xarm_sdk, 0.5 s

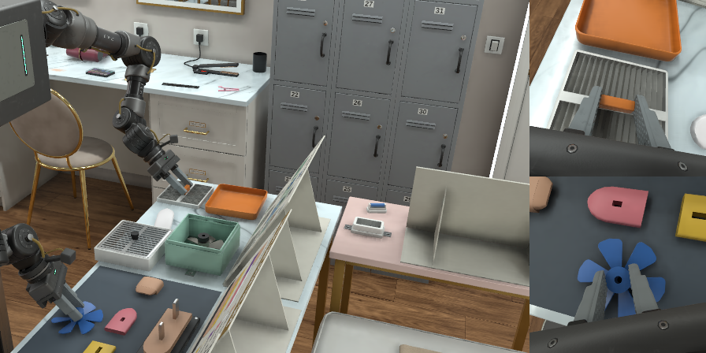R 421 -238 30, 48 22 -85, 40 -91 0, 27. L 420 400 30, 74 0 -67, 0 -100 0, 39. Camera 1084 -1203 917, -22 87 -44, 96 27 5
right.set_servo_cartesian([421.3, -238.1, 30.0, -179.8, -32.0, 23.7])
right.set_gripper_position(211)
left.set_servo_cartesian([419.6, 399.7, 30.0, 179.8, -47.9, 0.0])
left.set_gripper_position(301)

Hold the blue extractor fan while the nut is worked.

right.set_servo_cartesian([421.4, -238.0, 29.9, -179.8, -32.0, 23.7])
right.set_gripper_position(0)
left.set_servo_cartesian([419.6, 399.8, 29.8, 179.8, -47.8, -0.1])
left.set_gripper_position(432)
